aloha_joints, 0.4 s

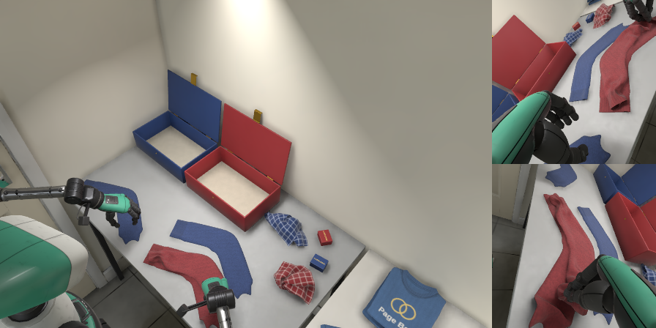R joints 58 66 -68 124 72 -53 -5, 407 -136 45, -4 -6 -100, 50 86 -7, 0, tips 14 47 124, 22 50 125, 1 51 126, -13 47 122, -27 49 109. L joints 116 99 -117 139 73 -49 13, 385 257 125, 1 1 -100, -86 52 -1, 40, tips 15 -20 124, 21 -75 126, 4 -75 125, -12 -75 122, -28 -77 109. Torso joints 230. Base. Camera 116 -561 1205, 50 47 -73, 67 -74 -1
[2.023, 1.734, -2.043, 2.428, 1.266, -0.862, 0.220, 0.42, 0.015, -0.020, 0.124, 0.021, -0.075, 0.126, 0.004, -0.075, 0.125, -0.012, -0.075, 0.122, -0.028, -0.077, 0.109, 1.007, 1.146, -1.186, 2.158, 1.251, -0.930, -0.091, 0.00, 0.014, 0.047, 0.124, 0.022, 0.050, 0.125, 0.001, 0.051, 0.126, -0.013, 0.047, 0.122, -0.027, 0.049, 0.109, 0.230, 0.000, 0.000, 0.000]

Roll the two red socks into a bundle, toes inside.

[2.022, 1.734, -2.044, 2.427, 1.266, -0.862, 0.220, 0.42, 0.015, -0.020, 0.124, 0.021, -0.075, 0.126, 0.004, -0.075, 0.125, -0.012, -0.075, 0.122, -0.027, -0.077, 0.109, 1.075, 1.051, -1.184, 2.127, 1.242, -1.079, -0.032, 0.00, 0.020, 0.080, 0.107, 0.018, 0.030, 0.116, 0.005, 0.040, 0.120, -0.013, 0.047, 0.122, -0.027, 0.049, 0.109, 0.230, 0.000, 0.000, 0.000]
